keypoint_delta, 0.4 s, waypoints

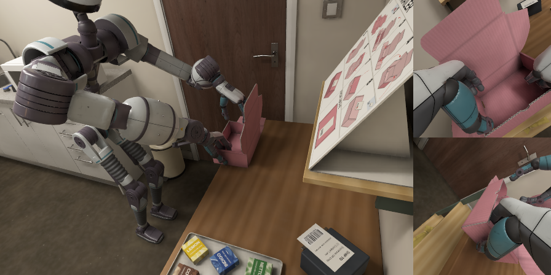R -36 710 826, 38 90 -21, 37 6 93, 3, tips 21 46 152, 28 69 153, 5 69 153. L 32 619 999, 2 100 0, -87 2 49, 68, tips 21 -14 153, 29 -103 155, 6 -103 154. Base. Camera 1576, -9 58 81, 99 16 0

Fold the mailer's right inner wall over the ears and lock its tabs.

R500502500502500503499499495t503531487i501482493m502488494 L495498477515502519487498469t500500500i500500500m500500500 B500500500
